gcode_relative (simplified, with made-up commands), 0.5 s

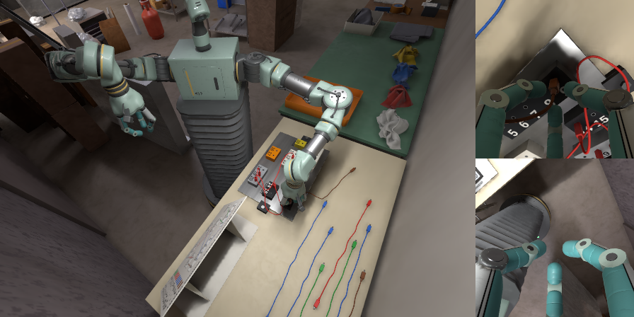R 437 -123 467, -1 0 -100, -1 -100 0, 23, tips 0 -20 147, 17 10 146, -17 9 146. L 472 392 89, -3 1 -100, 74 -67 -3, 25, tips 0 21 146, 18 -10 146, -18 -10 146. Base. Camera 887 306 947, -58 -16 -80, -13 99 -10

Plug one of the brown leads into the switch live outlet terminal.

T1 G91 G1 X-0.3 Y0.3 Z0.2 A0.0 B0.0 C0.0 S23.0
T2 G91 G1 X-1.8 Y0.4 Z-7.1 A0.0 B0.0 C0.0 S10.9
T2 M100 (thumb) 0.0 -8.1 0.0
T2 M100 (index) -8.0 4.2 0.2
T2 M100 (middle) 6.2 3.2 0.1
